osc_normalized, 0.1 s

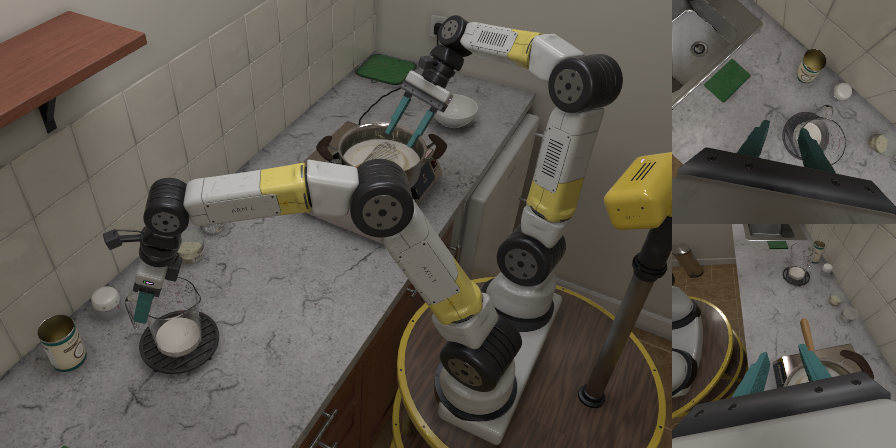R 452 -231 324, 23 58 -78, 97 -6 25, 50. L 663 437 262, 30 17 -94, 49 -87 0, 50. Camera -74 961 1205, 38 -64 -67, -86 -51 -1

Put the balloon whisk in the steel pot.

done
